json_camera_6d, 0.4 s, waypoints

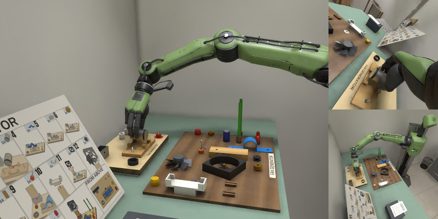R -91 78 1031, -11 97 22, -32 17 -93, 30, tips 15 23 124, 24 68 125, 7 68 125, -10 43 55. Base. Camera 428, -3 -96 -27
{"arm": {"position": [-0.091, 0.078, 1.031], "rotation": [0.942, 0.172, -0.288, -0.317, 0.175, -0.932], "gripper": 0.030, "thumb": [0.015, 0.023, 0.124], "index": [0.024, 0.068, 0.125], "middle": [0.007, 0.068, 0.125], "ring": [-0.010, 0.043, 0.055]}, "base": [0.000, 0.000, 0.000]}

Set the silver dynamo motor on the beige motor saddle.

{"arm": {"position": [-0.091, 0.090, 1.034], "rotation": [0.942, 0.172, -0.288, -0.316, 0.174, -0.932], "gripper": 0.015, "thumb": [0.018, 0.053, 0.115], "index": [0.022, 0.053, 0.121], "middle": [0.006, 0.053, 0.120], "ring": [-0.010, 0.043, 0.055]}, "base": [0.000, 0.000, 0.000]}
